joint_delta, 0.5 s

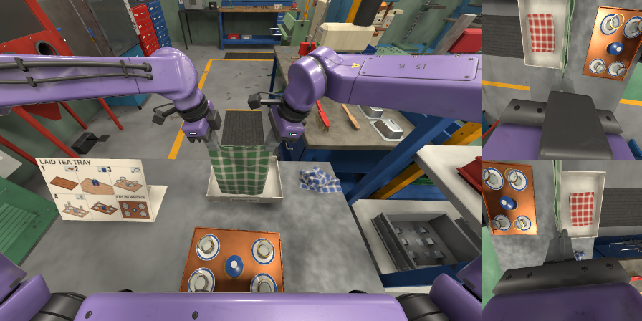R joints 149 33 51 108 117 76 -68, 457 -81 1214, 12 24 -96, 98 14 15, 3. L joints 151 30 49 107 -19 -75 -25, 458 76 1215, 12 -21 -97, -98 13 -15, 3. Torso joints 830. Base. Head 0 50. Camera 127 0 1542, 64 0 -77, 0 -100 0

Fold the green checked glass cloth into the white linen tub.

R474492488466476466492498 L466470497455457539475497 B500500500
